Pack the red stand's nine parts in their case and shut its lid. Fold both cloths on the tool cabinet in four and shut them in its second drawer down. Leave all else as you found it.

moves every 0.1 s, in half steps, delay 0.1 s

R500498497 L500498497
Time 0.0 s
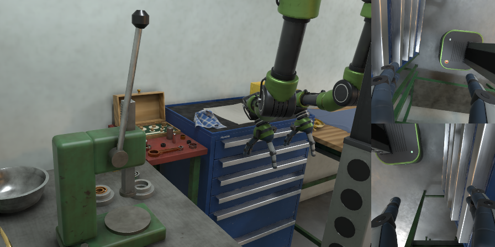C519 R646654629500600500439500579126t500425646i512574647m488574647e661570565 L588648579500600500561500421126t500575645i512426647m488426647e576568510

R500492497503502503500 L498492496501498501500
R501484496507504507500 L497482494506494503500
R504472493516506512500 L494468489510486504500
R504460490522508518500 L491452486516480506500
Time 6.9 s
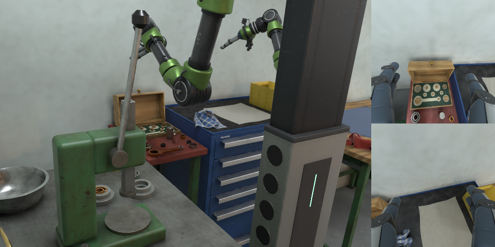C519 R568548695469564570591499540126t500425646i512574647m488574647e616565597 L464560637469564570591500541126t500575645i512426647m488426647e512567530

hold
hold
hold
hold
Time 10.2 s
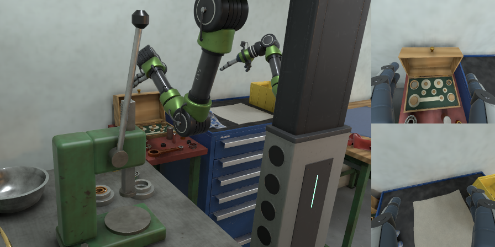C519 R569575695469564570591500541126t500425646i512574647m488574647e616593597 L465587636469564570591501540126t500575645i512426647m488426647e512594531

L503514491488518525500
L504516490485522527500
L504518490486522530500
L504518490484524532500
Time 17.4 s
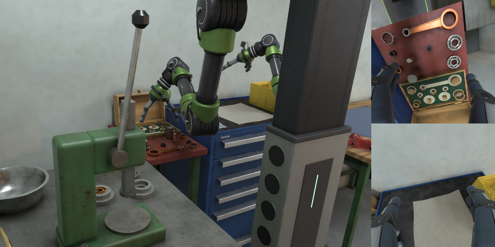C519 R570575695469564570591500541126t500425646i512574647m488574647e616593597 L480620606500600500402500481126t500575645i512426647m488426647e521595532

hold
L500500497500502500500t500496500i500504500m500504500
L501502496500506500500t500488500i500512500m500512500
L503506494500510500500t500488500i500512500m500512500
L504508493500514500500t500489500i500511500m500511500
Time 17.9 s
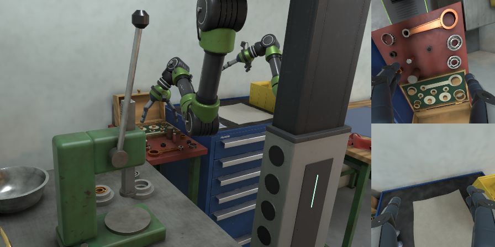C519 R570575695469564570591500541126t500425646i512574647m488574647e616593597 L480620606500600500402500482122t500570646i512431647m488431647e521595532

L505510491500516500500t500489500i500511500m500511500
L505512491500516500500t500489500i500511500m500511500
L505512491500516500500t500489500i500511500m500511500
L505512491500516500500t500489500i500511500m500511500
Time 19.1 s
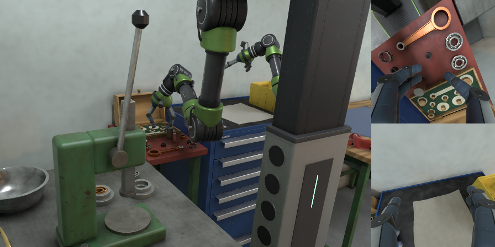C519 R570575695469564570591500541126t500425646i512574647m488574647e616593597 L482626602500600500400500508042t500530646i512471647m488471647e524597522

L505512491500518500500t500489498i500508499m500508499
L505512491500518500500t500503501i500499501m500499501
L505512491501518499500
L504510490503516500500
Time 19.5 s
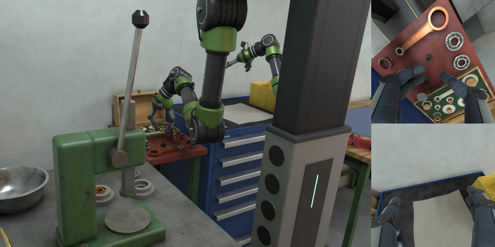C519 R569575695469564570591500541126t500425646i512574647m488574647e616593597 L483628601500600500402500518028t500522644i512476646m488476646e525597519

L504510490500516500500
L504512490500516500500
L505512491500516500500
L505512491500518500500
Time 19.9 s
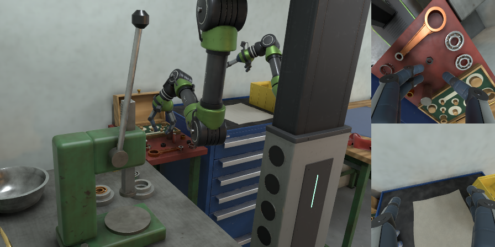C519 R569575695469564570591500541126t500425646i512574647m488574647e616593597 L483630600500600500404500527036t500527645i512474647m488474647e526598516

L505512491500518500500
L505512491501518501500
L505510491501516501500
L505510491500516500500
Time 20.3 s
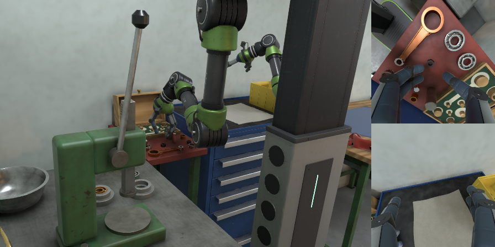C519 R569575695469564570591500541126t500425646i512574647m488574647e616593597 L484632599500600500407500536036t500527645i512474647m488474647e527598513

L505510491500516500500
L505512491501516499500
L505510491501514499500
L504508493500512500500
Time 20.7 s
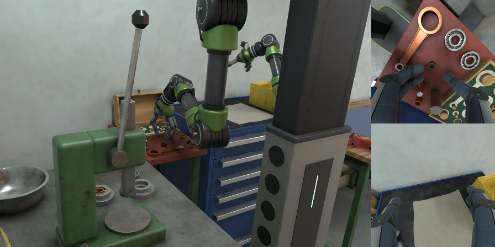C519 R569575695469564570591500541126t500425646i512574647m488574647e616593597 L485634598500600500410500544036t500527645i512474647m488474647e528598511

L503504494500508500500
hold
hold
hold
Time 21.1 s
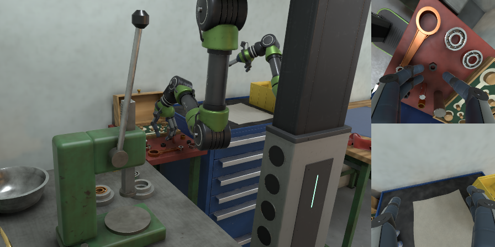C519 R569575695469564570591500541126t500425646i512574647m488574647e616593597 L485635597500600500413500549036t500527645i512474647m488474647e528598509

L500506497
L500512497
L500522497
L499528499
L500534500
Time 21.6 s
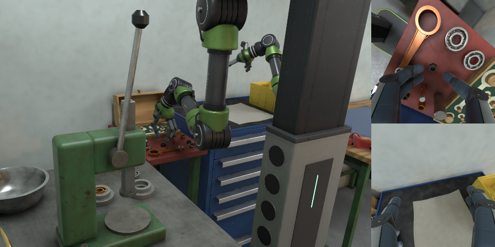C519 R569575695469564570591500541126t500425646i512574647m488574647e616593597 L485637597500600500413500549036t500527645i512474647m488474647e528598509

L500534500
L500530500
L500524497
L500514497
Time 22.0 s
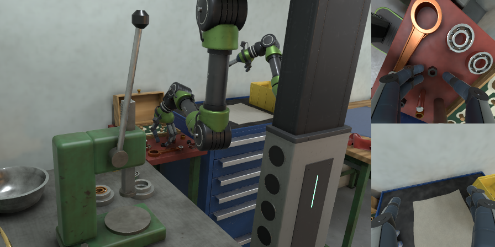C519 R569575695469564570591500541126t500425646i512574647m488574647e616593597 L485642598500600500413500549036t500527645i512474647m488474647e528598508

hold
hold
hold
Lt500497500i500504500m500504500
Lt500496500i500505500m500505500
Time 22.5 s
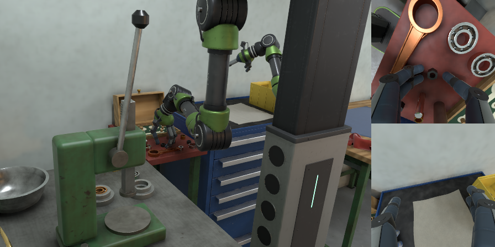C519 R570575695469564570591500541126t500425646i512574647m488574647e616593597 L485644597500600500413500549036t500527645i512474647m488474647e529598508

Lt500496500i500505500m500505500
Lt500496500i500505500m500505500
Lt500496500i500505500m500505500
Lt500496500i500505500m500505500
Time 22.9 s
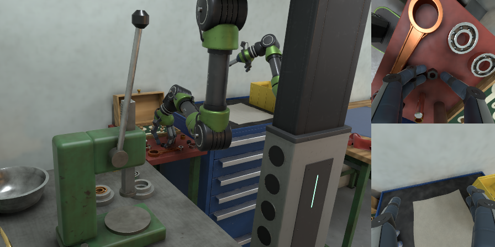C519 R570575695469564570591500541126t500425646i512574647m488574647e616593597 L485644597500600500413500549025t500522645i512479647m488480647e529598508

Lt500496500i500505500m500505500
Lt500496500i500505500m500505500
Lt500496500i500505500m500505500
Lt500496500i500505500m500505500
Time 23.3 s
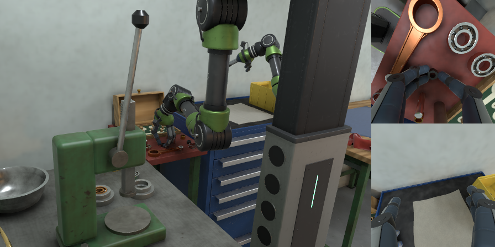C519 R570575695469564570591500541126t500425646i512574647m488574647e616593597 L485644597500600500413500549015t500517645i512485647m488485647e529598508

Lt500501500i500505500m500502500
Lt500498499i500502499m500502499
Lt500493498i500504498m500505498
Lt500488496i500506497m500507497
Lt500489496i500507497m500507497
L501500499i500508497m500508497
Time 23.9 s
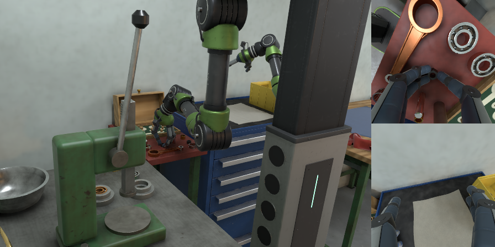C519 R569575695469564570591500541126t500425646i512574647m488574647e616593597 L485644597500600500413500549011t500515645i512487647m488487646e529598508

Li500509497
Lm500508497
hold
hold
L500486497
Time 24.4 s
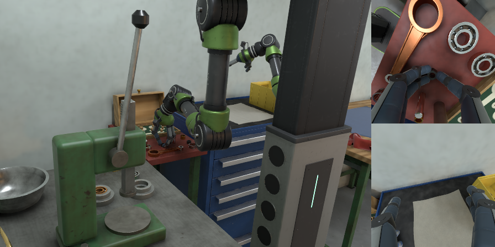C519 R569575695469564570591500541126t500425646i512574647m488574647e616593597 L485644597500600500413500549010t500514645i512488646m488488646e529598508

L499472499
L497456503
L490448510
L480452525
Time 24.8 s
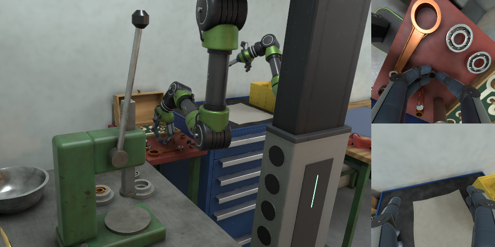C519 R569575695469564570591500541126t500425646i512574647m488574647e616593597 L485639598500600500413500549010t500514645i512488647m488488646e528598508

L466464539
L455478554
L450490563
L447494566
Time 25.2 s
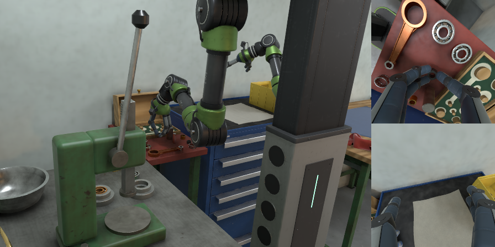C519 R570575695469564570591500541126t500425646i512574647m488574647e616593597 L480634605500600500413500549010t500514645i512488647m488488646e526598516

L444496566
L444496566501500501500
L444498566
L444498566
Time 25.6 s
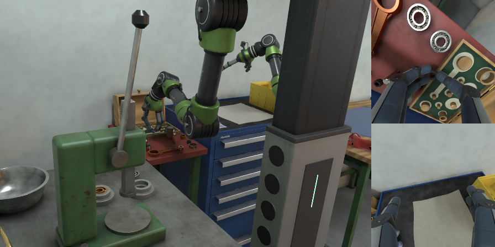C519 R569575695469564570591500541126t500425646i512574647m488574647e616593597 L471634616500600500413500549010t500514645i512488647m488488646e520596528

L445498569
L446502567
L450506563
L465514544
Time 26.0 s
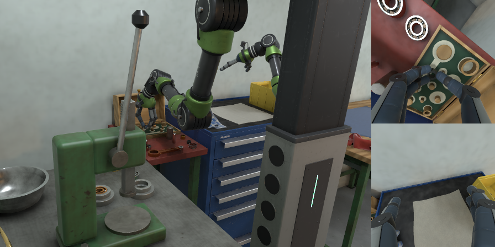C519 R569575695469564570591500541126t500425646i512574647m488574647e616593597 L462634627500600500413500549010t500514645i512488647m488488646e514592539

L480518525
L492516509
hold
hold
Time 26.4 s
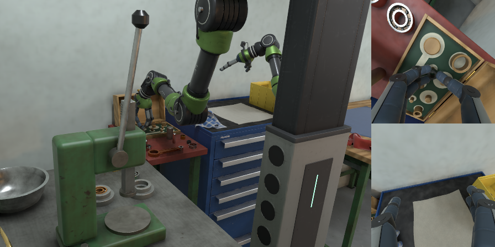C519 R569575695469564570591500541126t500425646i512574647m488574647e616593597 L459637632500600500413500549010t500514645i512488647m488488646e511590545

L500500497
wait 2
L500500497
L501502499
L501506499
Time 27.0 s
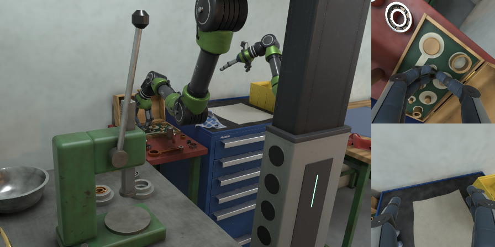C519 R569575695469564570591500541126t500425646i512574647m488574647e616593597 L459637632500600500413500549010t500514645i512488647m488488646e511590545

L503508497
L501510496
L500510497
L500510497
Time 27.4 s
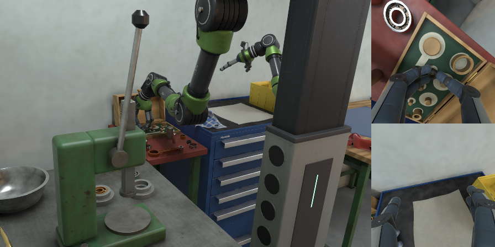C519 R569575695469564570591500541126t500425646i512574647m488574647e616593597 L459639631500600500413500549010t500514645i512488647m488488646e511590545

L500510497
L500508497
L500506497
L501504499
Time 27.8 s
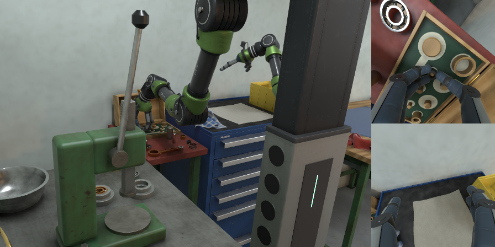C519 R569575695469564570591500541126t500425646i512574647m488574647e616593597 L459641631500600500413500549010t500514645i512488647m488488646e511590544

hold
hold
hold
Lt500494498i500507497m500506498
Lt500498499i500502499m500502499
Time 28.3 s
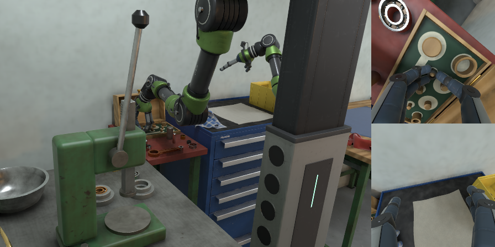C519 R569575695469564570591500541126t500425646i512574647m488574647e616593597 L459641631500600500413500549010t500514645i512488647m488488646e511590544

Lt500501500i500499500m500499500
Lt500502500i500498500m500498500
Lt500503500i500496500m500496500
Lt500504500i500495500m500495500
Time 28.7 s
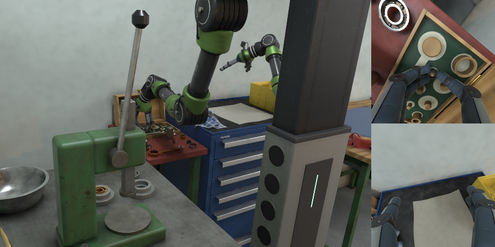C519 R569575695469564570591500541126t500425646i512574647m488574647e616593597 L459641631500600500413500549013t500516645i512487647m488486646e511590544

Lt500507500i500490500m500490500
Lt500505500m500492500
Li500495500m500495500
hold
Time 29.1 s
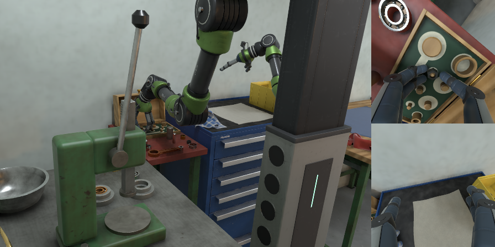C519 R569575695469564570591500541126t500425646i512574647m488574647e616593597 L459641631500600500413500549027t500522645i512479646m488478646e511590544

Lt500501500
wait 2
L500482497
L500466497
L503442497
L510428495
